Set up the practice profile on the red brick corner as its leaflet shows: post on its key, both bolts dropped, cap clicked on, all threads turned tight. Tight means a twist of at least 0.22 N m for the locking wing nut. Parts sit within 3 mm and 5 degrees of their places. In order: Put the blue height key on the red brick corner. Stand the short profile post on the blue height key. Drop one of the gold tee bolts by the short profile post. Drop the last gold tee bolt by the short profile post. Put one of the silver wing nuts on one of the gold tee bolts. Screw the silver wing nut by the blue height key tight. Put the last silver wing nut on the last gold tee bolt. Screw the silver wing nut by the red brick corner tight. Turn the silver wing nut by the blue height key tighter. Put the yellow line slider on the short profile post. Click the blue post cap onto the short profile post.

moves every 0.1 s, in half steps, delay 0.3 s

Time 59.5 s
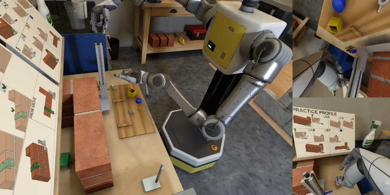C545 R455589449495590456404508526010t515531634i517569635m507547580r489544572e512547550 L479632428401486494513446417009t516468634i516431636m507453580r489457571e598657369

R565582447525468509500 L486378478556492458500e408450519
R572590439527464509500 L458386469556494458500e401436516
R571588442527464509500 L433396463555494460500e402412485
R571590442527464509500 L417406458553494461500e409404475
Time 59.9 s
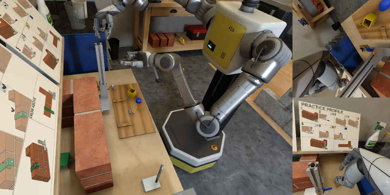C545 R462599444497594465401502514010t515531634i517569635m507547580r489544572e510550546 L483609426402517490507479402009t516468634i516431636m507453580r489457571e584650370

R573590441527464509500 L407410453552494462500e416404487
R574590442529464511500 L405414453551494465500
R572588443529464511500 L406414454551494465500
R572590443527464509500e482538415 L406416454550492463500
